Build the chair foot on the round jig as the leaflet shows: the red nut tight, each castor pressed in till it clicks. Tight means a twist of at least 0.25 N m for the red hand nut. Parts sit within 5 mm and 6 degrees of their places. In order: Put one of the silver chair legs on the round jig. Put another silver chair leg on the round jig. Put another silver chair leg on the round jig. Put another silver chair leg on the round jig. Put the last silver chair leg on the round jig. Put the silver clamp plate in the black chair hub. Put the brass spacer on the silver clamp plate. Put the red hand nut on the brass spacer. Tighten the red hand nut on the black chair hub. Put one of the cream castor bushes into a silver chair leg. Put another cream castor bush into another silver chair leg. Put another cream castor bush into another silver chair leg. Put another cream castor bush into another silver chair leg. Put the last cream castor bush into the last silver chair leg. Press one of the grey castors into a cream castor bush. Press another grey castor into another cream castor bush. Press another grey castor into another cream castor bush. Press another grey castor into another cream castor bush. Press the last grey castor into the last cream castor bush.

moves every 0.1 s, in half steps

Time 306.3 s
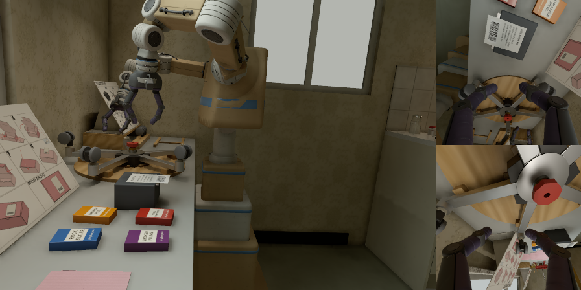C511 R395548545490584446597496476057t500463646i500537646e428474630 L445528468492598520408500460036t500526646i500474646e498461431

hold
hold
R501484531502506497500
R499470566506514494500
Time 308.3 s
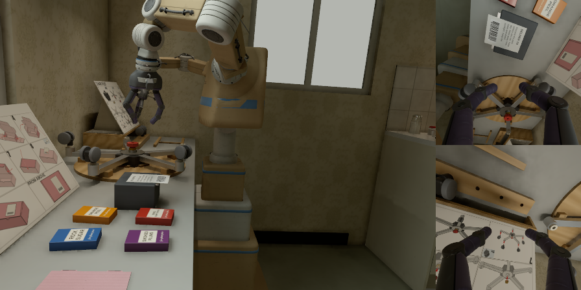C511 R389545657478596484538493408057t500463646i500537646e451467692 L445528468492598520408500460036t500526646i500474646e499461431

R495518629507532500500e526512527
R497522625509532501500
R496530623509532501500
R497536609508528502500
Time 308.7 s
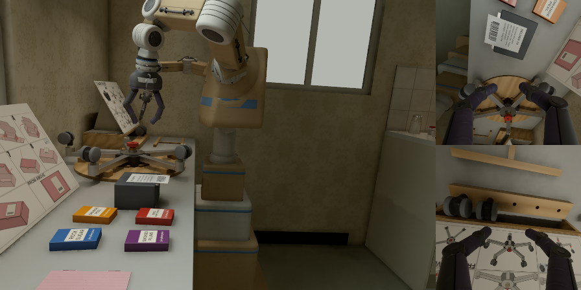C511 R388551684476597493517497401057t500463646i500537646e457470697 L445527468492598520408500460036t500526646i500474646e498461430

R497544581505522503500
R498544552503516502500
R500526523503508502500
hold
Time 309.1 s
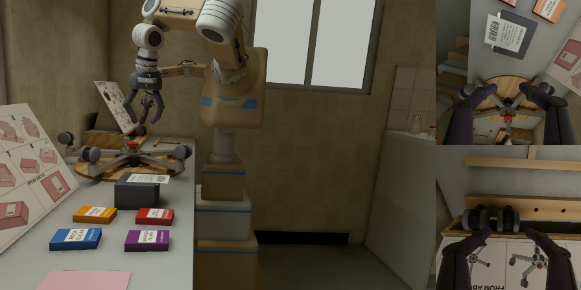C511 R388559694475597498507500400057t500463646i500537646e457475698 L445527468492598520408500460036t500526646i500474646e498461431

hold
hold
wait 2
R501498498
R500496496
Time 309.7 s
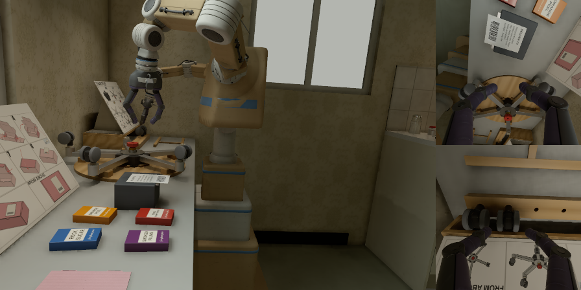C511 R387559693474597498507500400057t500463646i500537646e457475699 L445527468492598520408500460036t500526646i500474646e498461431

hold
hold
hold
R504520500
